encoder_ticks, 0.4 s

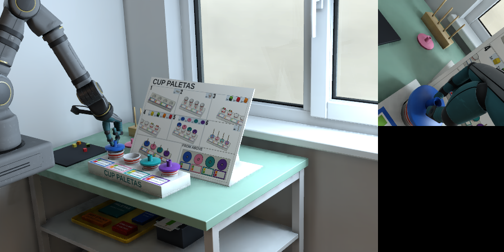R joints -6 27 -29 135 116 30 -135, 425 -79 93, 0 0 -100, 99 14 0, 4, tips 13 28 104, 13 52 105, 5 37 57. Torso joints 569. Base. Camera -711 -1347 640, 73 61 -29, 63 -78 -6
1974,2350,1717,3579,3373,2390,512,4,13,28,104,13,52,105,5,37,57,569,0,0,2048

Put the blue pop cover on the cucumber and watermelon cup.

1972,2397,1719,3571,3430,2418,468,0,13,32,103,14,47,104,5,37,57,569,0,0,2048
